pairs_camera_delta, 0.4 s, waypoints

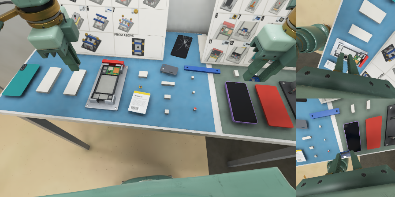R 274 -58 353, 0 51 86, 100 7 -4, 29. L -201 -95 379, 0 51 86, -12 -86 50, 13. Base. Camera 1258, 0 -51 -86

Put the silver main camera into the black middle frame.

R: position x=+0 y=+0 z=+1 rotation rx=-0.1 ry=+0.0 rz=+0.0 grip=-4 | L: position x=+22 y=-38 z=+91 rotation rx=+0.0 ry=+5.0 rz=+7.9 grip=-4
